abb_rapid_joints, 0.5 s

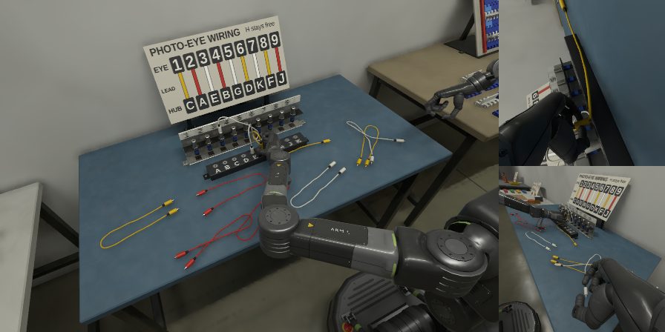R joints 96 77 -80 103 123 -65 -2, 431 -274 161, -27 39 -88, 82 57 0, 9, tips 17 30 107, 18 64 107, 7 44 74, -10 40 66, -21 39 60. L joints 85 51 -98 84 0 -21 19, 708 307 52, 82 42 -40, -47 88 -5, 1, tips 17 -35 105, 19 -57 107, 6 -45 62, -10 -43 56, -22 -42 50. Torso joints 242. Base. Camera -7 620 785, 63 -23 -74, -40 -91 -6
T_ROB_R: MoveAbsJ [95.5,76.6,-80.2,103.4,122.6,-65.3,-2.4], vmax, fine, tool0;
T_ROB_R: g_MoveTo 9.1;
T_ROB_R: Set_thumb [17.3,29.9,106.6];
T_ROB_R: Set_index [17.6,64.4,107.4];
T_ROB_R: Set_middle [6.6,43.5,74.1];
T_ROB_R: Set_ring [-9.9,40.1,65.9];
T_ROB_R: Set_little [-21.0,39.2,59.8];
T_ROB_L: MoveAbsJ [84.6,51.1,-97.7,83.5,-0.1,-20.7,18.6], vmax, fine, tool0;
T_ROB_L: g_MoveTo 1.2;
T_ROB_L: Set_thumb [16.9,-34.9,105.4];
T_ROB_L: Set_index [18.5,-57.0,107.0];
T_ROB_L: Set_middle [6.5,-45.2,62.3];
T_ROB_L: Set_ring [-10.2,-42.9,55.8];
T_ROB_L: Set_little [-22.0,-41.7,50.5];
Set_torso [241.8];
Set_base [0.0,0.0,0.0];

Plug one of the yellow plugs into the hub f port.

T_ROB_R: MoveAbsJ [95.6,76.5,-80.2,103.3,122.5,-65.4,-2.3], vmax, fine, tool0;
T_ROB_R: g_MoveTo 9.2;
T_ROB_R: Set_thumb [17.2,28.9,106.2];
T_ROB_R: Set_index [17.6,64.6,107.3];
T_ROB_R: Set_middle [6.6,43.7,73.7];
T_ROB_R: Set_ring [-10.0,40.2,65.8];
T_ROB_R: Set_little [-21.6,39.1,60.1];
T_ROB_L: MoveAbsJ [78.1,51.1,-91.0,82.2,-6.9,-19.2,22.9], vmax, fine, tool0;
T_ROB_L: g_MoveTo 0.0;
T_ROB_L: Set_thumb [21.1,-52.7,95.6];
T_ROB_L: Set_index [23.0,-39.1,95.1];
T_ROB_L: Set_middle [6.5,-44.5,62.5];
T_ROB_L: Set_ring [-10.6,-42.4,55.5];
T_ROB_L: Set_little [-21.4,-41.2,50.2];
Set_base [-0.1,-0.1,0.0];
